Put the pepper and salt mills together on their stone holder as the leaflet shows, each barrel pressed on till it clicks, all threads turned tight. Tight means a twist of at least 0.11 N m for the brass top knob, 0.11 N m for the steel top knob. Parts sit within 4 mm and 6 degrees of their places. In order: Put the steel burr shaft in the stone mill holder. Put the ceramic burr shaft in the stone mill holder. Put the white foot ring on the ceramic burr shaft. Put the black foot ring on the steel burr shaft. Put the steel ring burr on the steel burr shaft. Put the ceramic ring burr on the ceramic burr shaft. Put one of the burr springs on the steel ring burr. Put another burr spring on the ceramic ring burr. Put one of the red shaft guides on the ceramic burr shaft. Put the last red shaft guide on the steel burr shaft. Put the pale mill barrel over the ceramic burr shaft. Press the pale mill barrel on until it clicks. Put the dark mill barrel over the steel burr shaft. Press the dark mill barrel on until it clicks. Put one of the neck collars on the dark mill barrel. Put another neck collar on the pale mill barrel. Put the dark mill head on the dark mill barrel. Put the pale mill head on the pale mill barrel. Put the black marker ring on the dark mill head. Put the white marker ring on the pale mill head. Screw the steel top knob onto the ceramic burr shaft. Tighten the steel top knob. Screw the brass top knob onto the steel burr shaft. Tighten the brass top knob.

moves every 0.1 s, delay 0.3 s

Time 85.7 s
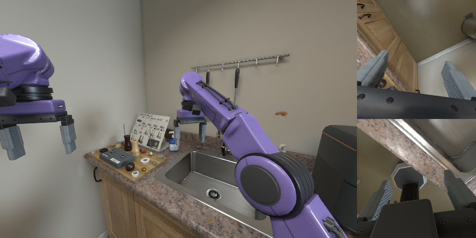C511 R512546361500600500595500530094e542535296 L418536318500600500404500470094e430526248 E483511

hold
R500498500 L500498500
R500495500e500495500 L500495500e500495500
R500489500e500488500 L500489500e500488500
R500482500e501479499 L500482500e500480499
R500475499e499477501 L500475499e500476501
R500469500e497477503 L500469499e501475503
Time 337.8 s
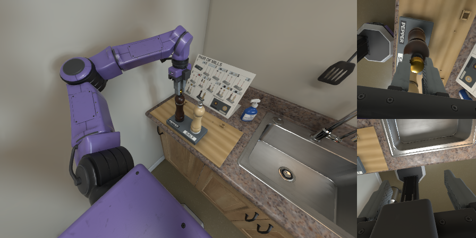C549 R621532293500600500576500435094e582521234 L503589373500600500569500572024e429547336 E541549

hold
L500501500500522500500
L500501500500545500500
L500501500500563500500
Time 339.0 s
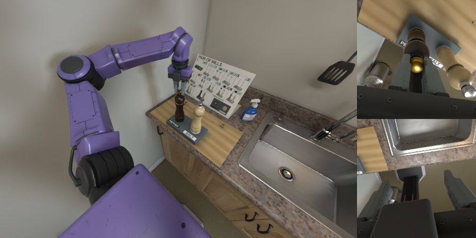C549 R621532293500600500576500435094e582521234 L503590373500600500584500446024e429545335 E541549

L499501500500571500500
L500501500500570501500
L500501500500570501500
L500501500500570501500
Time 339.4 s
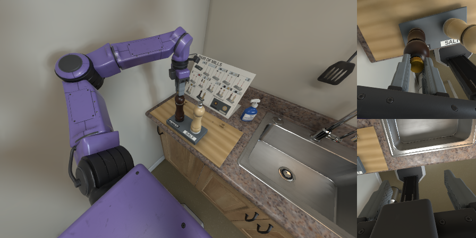C549 R621532293500600500576500435094e582521234 L503590373500600500520500402024e429544334 E541549

L500501500499571500500e501500500
L500502500499571500500
L500502500499570501500
L500502500500570501500
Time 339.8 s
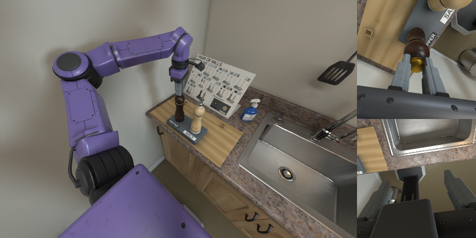C549 R621532293500600500576500435094e582521234 L503590373500600501444501417024e429543334 E541549

L500502500500566501500
L499502500500548500500
L499501500499527500500
hold
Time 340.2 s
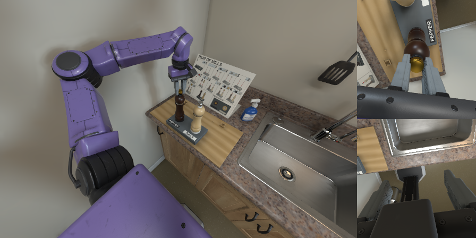C549 R621531293500600500576500435094e582521234 L503590373500600501402500482024e429542333 E541549

hold
hold
hold
L500502500500499501510
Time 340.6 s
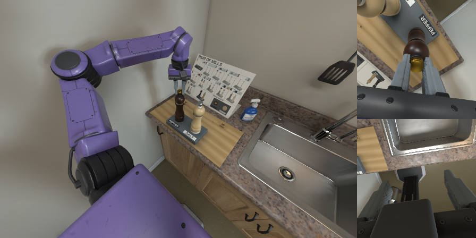C549 R621531293500600500576500435094e582521234 L503590373500600500400500506024e429542333 E541549

hold
L500501500
hold
L500499500500487500500
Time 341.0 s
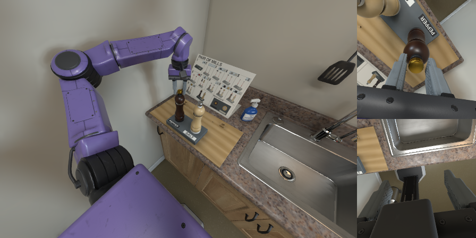C549 R621531293500600500576500435094e582521234 L503590373500600500400500505034e429542333 E541549

L500499500500465500500
L500499500500444500500
L500500500500432500500
L500500500500428500500
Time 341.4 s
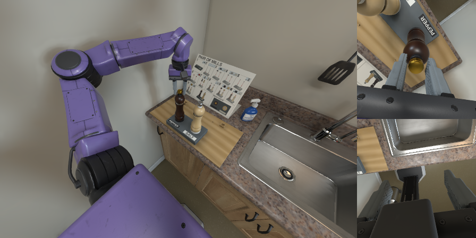C549 R621531293500600500576500435094e582521234 L503590373500600500400500492034e429542333 E541549

L500500500501427500500
L500499500501427500500
L500499499501427500500
L500499499500427499500
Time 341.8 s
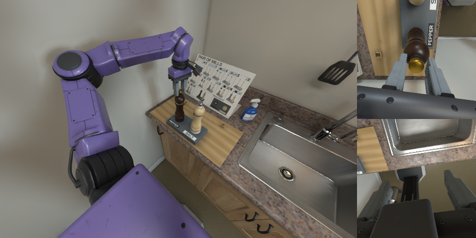C549 R621531293500600500576500435094e582521234 L503590373499600500435499424034e429542334 E541549

L500500499500427499500
L500500500500427500500
L500500500500426500500
L500499500500426500500
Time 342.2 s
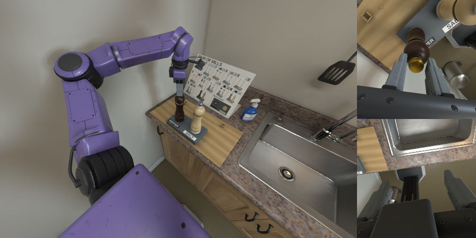C549 R621531293500600500576500435094e582521234 L503590373500600500512500401034e429544334 E541549

L500500500500426500500
L500500500500427500500e499507503
L500500500500427500500
L500499500500427500500
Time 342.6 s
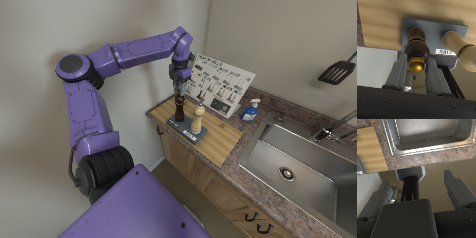C549 R621531293500600500576500435094e582521234 L503590373500600500582500443034e429545335 E541549

L500500500500427500500
L500499499500426500500
L500500499500426500500
L500499500500426501500
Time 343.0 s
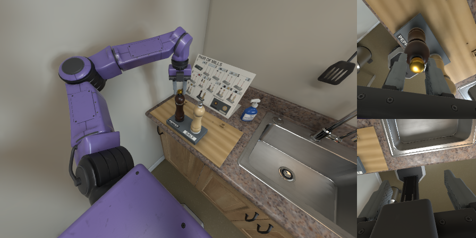C549 R621531293500600500576500435094e582521234 L503590373500600500598500522034e429547336 E541549

L500499500500427500500
L500500500500427500500
L500500500500427500500
L500500500500427500500
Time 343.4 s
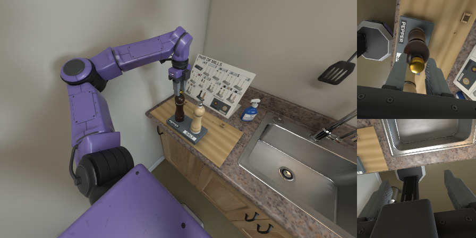C549 R621531293500600500576500435094e582521234 L503590373500600500549500587034e429548336 E541549

L500499500500427500500
L500500500500439500500
L500500500500461500500
L500500499500482500500
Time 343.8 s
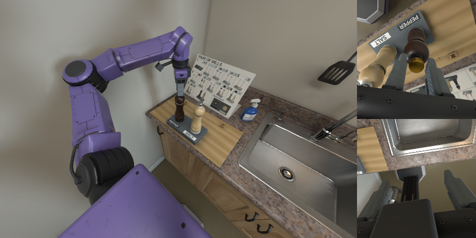C549 R621531293500600500576500435094e582521234 L503590373500600500468500595034e429550337 E541549

hold
hold
hold
L500500500500500500466
